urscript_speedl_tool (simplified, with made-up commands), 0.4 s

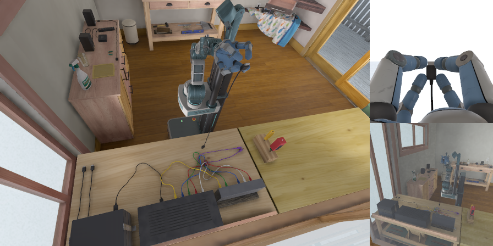R 215 334 493, 23 -35 -91, -63 66 -41, 29, tips 0 -23 156, 20 0 155, 0 25 157, -25 0 157. Base. Camera 1083, 5 82 57, 100 -7 0

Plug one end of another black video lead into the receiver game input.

speedl(in_tool([0.000, 0.000, 0.000, 0.00, 0.00, 0.00]), a=5)
rq_move(233)
set_thumb([0.000, 0.000, 0.000])
set_index([0.000, 0.000, 0.000])
set_middle([0.000, 0.000, 0.000])
set_ring([0.000, 0.000, 0.000])
set_base([0.038, 0.000, 0.005])
